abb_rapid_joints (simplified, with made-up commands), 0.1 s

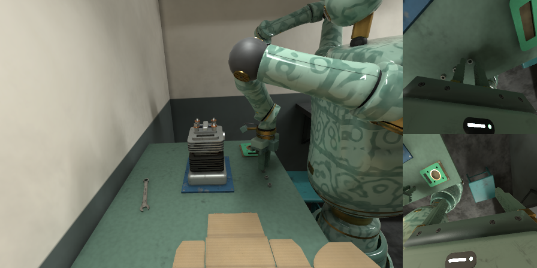R joints 31 142 -18 126 161 -85 35, 301 -412 297, 0 0 -100, 0 -100 0, 110. L joints 119 -9 -124 114 -100 57 62, 306 -43 31, 0 0 -100, -62 -79 0, 21. Torso joints 282. Base. Camera 380 678 458, 20 -90 -38, -98 -19 -6
T_ROB_R: MoveAbsJ [30.6,142.1,-18.2,126.4,161.0,-85.3,34.9], v10, fine, tool0;
T_ROB_R: g_MoveTo 110.0;
T_ROB_L: MoveAbsJ [119.2,-9.2,-124.0,113.9,-100.0,57.1,62.0], v10, fine, tool0;
T_ROB_L: g_MoveTo 21.1;
Set_torso [281.5];
Set_base [0.0,0.0,0.0];

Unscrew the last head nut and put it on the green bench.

T_ROB_L: MoveAbsJ [122.5,-6.7,-121.4,114.7,-95.9,59.2,51.9], v150, fine, tool0;
